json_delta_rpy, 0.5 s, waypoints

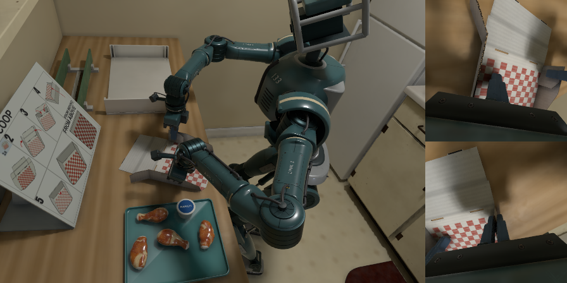R 424 125 36, 0 0 -100, -2 -100 0, 6. L 386 278 17, 35 -32 -88, -1 -94 33, 0. Base. Camera 225 865 737, 6 -73 -68, -98 -18 12

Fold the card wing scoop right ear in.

{"right": {"position": {"x": -1.0, "y": -0.4, "z": -0.1}, "rotation": {"roll": 0.0, "pitch": 0.5, "yaw": 0.5}, "grip": 0.14}, "left": {"position": {"x": 0.0, "y": 0.2, "z": -8.9}, "rotation": {"roll": 0.1, "pitch": 0.8, "yaw": 0.0}, "grip": 0.01}, "base": {"forward": -0.2, "left": -0.1, "turn_left": 0.0}}
